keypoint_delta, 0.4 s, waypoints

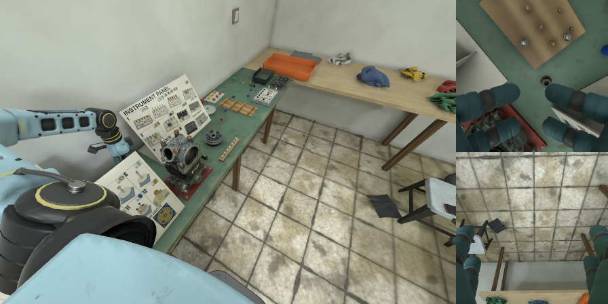R 482 327 58, 17 94 29, -85 0 52, 112, tips 19 -66 131, 19 66 131, -19 66 131, -19 -66 131. L -404 553 427, 1 100 -2, -41 2 91, 20, tips 19 18 109, 19 -18 109, -19 -18 109, -19 18 109. Base. Head 31 49. Camera 1464, 0 75 66, 100 0 0

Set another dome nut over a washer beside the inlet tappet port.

R500500500500500500500500501t500500500i500500500m500500500r500500500 L454602453492499500506500508i500500500m500500500r500500500
